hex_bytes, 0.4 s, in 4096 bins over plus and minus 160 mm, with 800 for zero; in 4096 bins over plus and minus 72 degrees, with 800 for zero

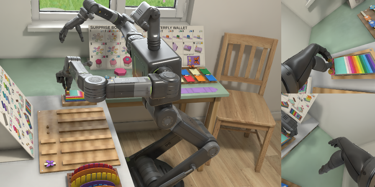R -309 806 1929, 0 100 0, -94 0 -33, 96, tips 15 -12 123, 21 106 124, 4 106 125, -13 107 122, -28 104 102. L -298 988 1700, 0 100 -1, 54 0 -84, 8, tips 15 -36 124, 23 -60 125, 7 -58 125, -10 -42 57, -22 -41 51. Base. Camera 1060, 5 50 86, 99 -10 0

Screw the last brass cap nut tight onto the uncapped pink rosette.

8008008008008008000008008008008008008008008008008008008008008008007F07FD7FF7FE805BD8FFF800800800800800800800800800800800800800800800800800800
